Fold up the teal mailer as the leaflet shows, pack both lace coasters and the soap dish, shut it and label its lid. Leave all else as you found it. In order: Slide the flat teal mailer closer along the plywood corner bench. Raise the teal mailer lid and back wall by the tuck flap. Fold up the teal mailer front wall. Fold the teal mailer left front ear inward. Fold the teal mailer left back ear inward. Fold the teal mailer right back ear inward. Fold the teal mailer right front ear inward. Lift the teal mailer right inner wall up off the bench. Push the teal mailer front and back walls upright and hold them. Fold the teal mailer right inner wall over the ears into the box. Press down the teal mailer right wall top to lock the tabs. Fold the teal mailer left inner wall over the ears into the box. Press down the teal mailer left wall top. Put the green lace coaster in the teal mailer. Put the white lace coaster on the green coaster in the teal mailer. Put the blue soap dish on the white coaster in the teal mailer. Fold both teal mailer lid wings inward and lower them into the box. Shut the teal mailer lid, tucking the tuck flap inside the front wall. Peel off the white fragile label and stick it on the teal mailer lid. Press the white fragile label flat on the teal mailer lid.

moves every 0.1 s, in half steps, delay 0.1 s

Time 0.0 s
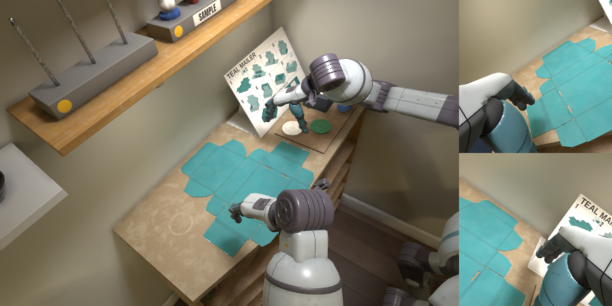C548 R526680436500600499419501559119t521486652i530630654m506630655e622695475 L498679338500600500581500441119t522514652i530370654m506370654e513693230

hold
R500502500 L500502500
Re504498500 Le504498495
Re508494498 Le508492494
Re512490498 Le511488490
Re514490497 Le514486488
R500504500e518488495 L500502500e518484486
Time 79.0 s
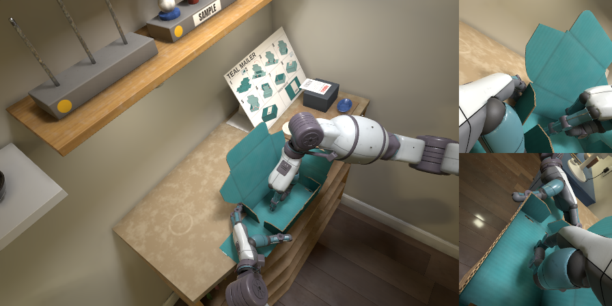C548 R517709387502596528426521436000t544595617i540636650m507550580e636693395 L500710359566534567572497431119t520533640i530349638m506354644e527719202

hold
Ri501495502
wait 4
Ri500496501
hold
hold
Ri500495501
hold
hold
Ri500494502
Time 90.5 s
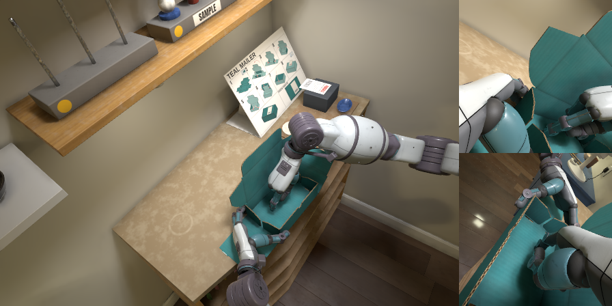C548 R517709387502596528426521436000t544595617i540636649m507550580e636693395 L500710359565534568573497432119t521520646i530358645m506361649e527719202

Lt501499500i500501500m500500499
Lt501500500m500500499
Lt502501500i500500499m500499499
L498502501t499501500
Lt501500500
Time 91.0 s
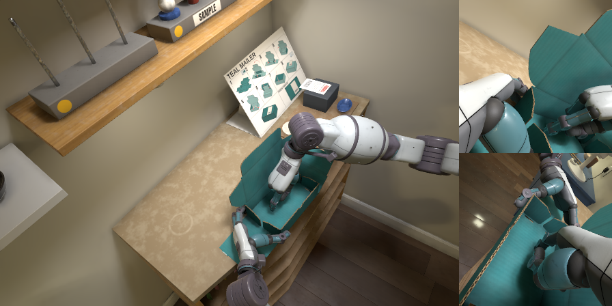C548 R517709387502596528426521436000t544595617i540636649m507550580e636693395 L500710359565534568573497432119t521521646i530358644m506359647e527719202

L498502501t498500500m500501500
Lt500499500
Lt499500500
Lt499499499
Lt499499500
Lt499499500
R500504504i500493503 Lt498499500i500500501m500502500
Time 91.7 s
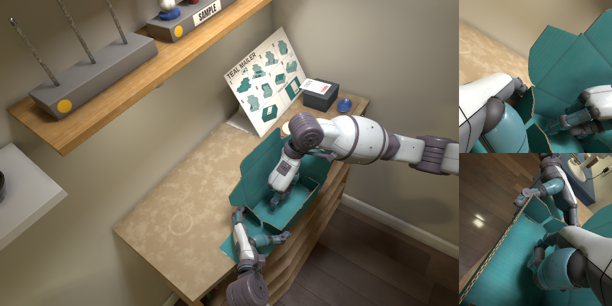C548 R517709387502596528426521436000t544595617i540636649m507550580e636693395 L500710359565534568573497431119t520521645i530358643m506359647e527719201

R500472504
R505440506508502494500 L498502501t497499500
R515422510502502499500i500502499 Lt496498500
R530424518496504505500i500506498 Lt496497501m500501501
R547434530491506509500 L502502499i500502500
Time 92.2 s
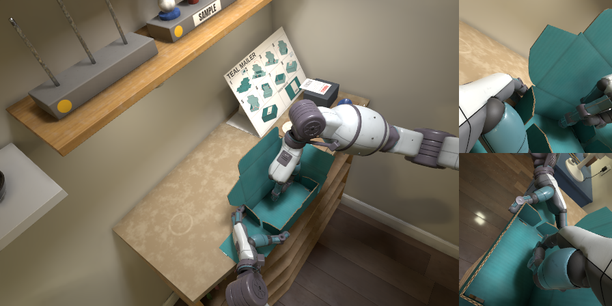C548 R520694390503596529425522437000t544595617i540633651m507550580e634687399 L500710359565534568573496432119t518521645i530357644m506360647e527719201

R558444537487508514500 Lt497496501
R562448540485508515500i500501499
R561446538486508512500 Lt498496501
R561446538486508512500
R548458531488506511500 Lt499497501
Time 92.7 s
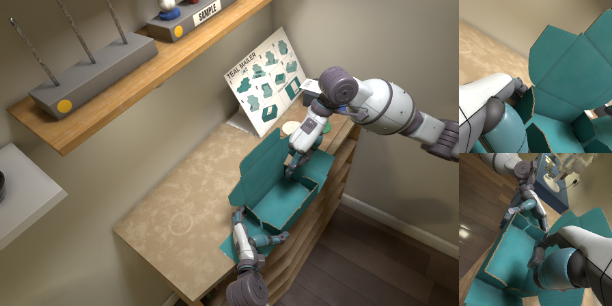C548 R536679400492598517419504442000t544595617i540636650m507550580e651686404 L500710359565534568573496431119t517518646i530358644m506359647e527719201

R524480517
Lt500497501
Lm499503501
Lt500497501i499501501
Lt501498500m499503500
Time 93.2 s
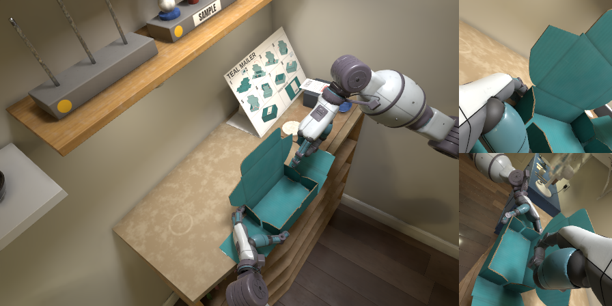C548 R539676402490598515418500442000t544595617i540636649m507550580e654686404 L500710359565534568573497431119t518517647i530358644m506359647e527719201

hold
R503500501
R504500500
Lt501498501
hold
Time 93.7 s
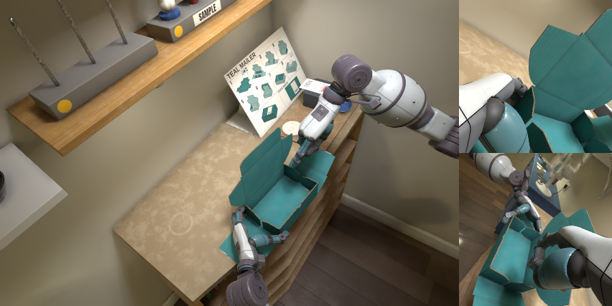C548 R540676402490598515418501442000t544595617i540636649m507550580e655686404 L500710359565534568573497431119t519517646i529358644m506359647e527719201

Lt500497501
Lt500497501i501502501
Rt500498503m500500501 Lt500498500i501502500
Rt498482519i497499502m500497514
Rt492447537i493496503m500513549 Lm500503501
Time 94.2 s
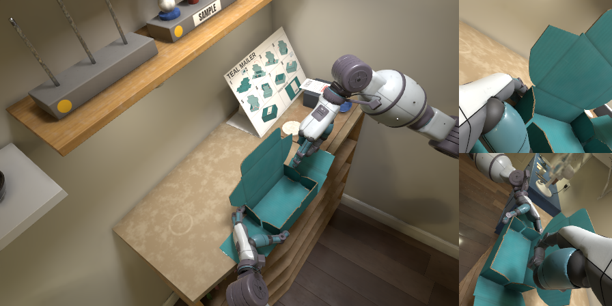C548 R540676402490598515418501442000t544592622i540636650m507549583e655686404 L500710359565534568573497431119t519517647i530359644m506359647e527719201

Rt484415535i491490505m499552570
Rt484418520i493494503m499579558
Rt484441502m499568527 Lt498497501
Rt490466495 Lt500498501i500500501m499503501
Ri499501500m499513499
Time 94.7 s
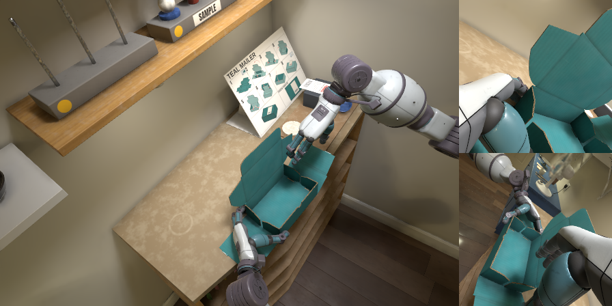C548 R540676402490598515418501442112t524495654i530628654m506625655e655686404 L500710359565534568573497431119t519517647i530359644m506359647e527719201

Lt499497500
Rt499497499 Lt501498500
R504502500498502501500t500503501i500497501m500498500 Lt500499500
R533508512491506509500t500507501i500493501m500494500 Lt500498500
R568518523481510519500t500510501i500490501m500491500e593546471
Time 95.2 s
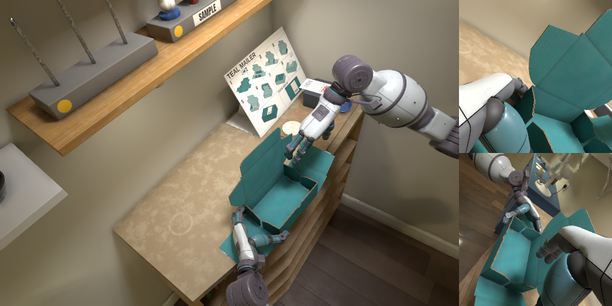C548 R542677402488599512417497444116t521491653i530626654m506627654e659688404 L499710359565534568573497431119t519517647i530358644m506359647e527719201

R590520530477512525500t500511500i500489500m500489500e616554459
R592522529477512525500t500511500i500490500m500489500e620550453 Lt498498501
R587522529477512525500t500511500i500490500m500489500e612544446 Lt500498501
R582522527476512524500t500511500i500489500m500489500e601544438 Lt500498501i500502500
R576530528477510525500t500512500i500489500m500489500e585546430
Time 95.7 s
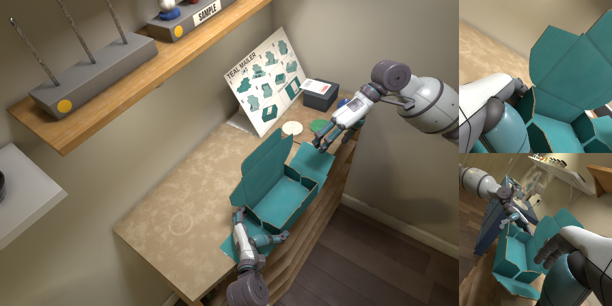C548 R565682410465593493416466458082t521507653i530609655m506611654e689701390 L500710359565534568573497432119t519517647i530358644m506359647e527719201

R570542526477508525500t500512500i500489500m500489500e570552423 Lt498498500
R559558526478506527500t500510500i500489500m500489500 Lt500498500
R546568523481502528500t500509500i500489500m500489500
R526582516482500530500t500508500i500495500m500494500
R505590506484498529500t500502500i500495500m500495500 Lt498498500
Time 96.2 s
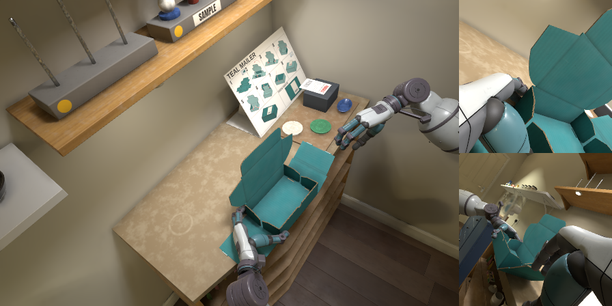C548 R578697416441578478428437472051t521522653i530593655m506594654e701717368 L500710359565534568573497432119t519517647i530359644m505359647e527719201

R479590495489498522500t500502500m500496500 Lt500498500i499500500
R456576485492498515500t500499500i500498500m500499500
R445530477497496508500t500507499i500495499m500498499 Lt499498500
R442480472502494499500t500502500i500499500m500499500 Lt500498501m500504501
R441444477506488495500t500503500i500497500 Li500500501
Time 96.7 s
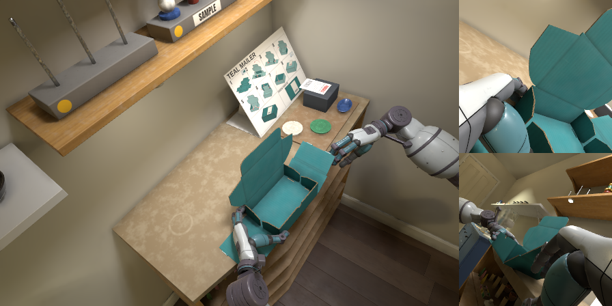C548 R567709411432568472437427474042t521527653i530588654m506591654e690725359 L500710359565534568573497432119t519517646i529358643m505359647e527719201

R438436481509482491500t500499500i500502500 Lt499497501i501500501m501504501
R433440479510480493500 Lt501497501
R427450473509478495500t500499500 Lt500497500
R425466465508482498500 Lt498498500
R429480458507486501500 Lt499498500i500502500
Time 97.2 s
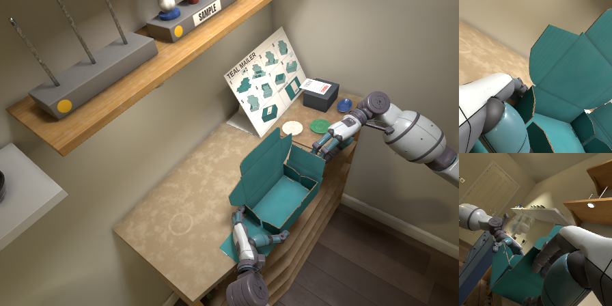C548 R548695403442574466440433456044t521526653i530590654m506590654e674718375 L500710359565534568573497432119t520517647i530357644m506359647e527719201

R436496455505488502500
R442508458504492500500 Lm499504500
R454526468500496500500
R467536481496500502500i500504501
R484530490496500502500
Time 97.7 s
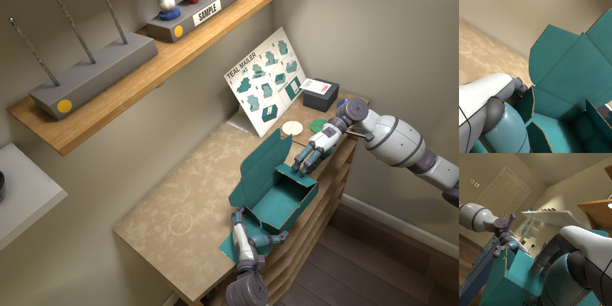C548 R534698393444574463444434451044t521526653i530589654m506590654e663719374 L500710359565534568573497432119t518516646i530358643m506359646e527719201

R495512498i501503501 Li500501501
Lm500505502
hold
Lt500499500
Ri500499500 Lt503500499
Lt502502498i500499499m500502500
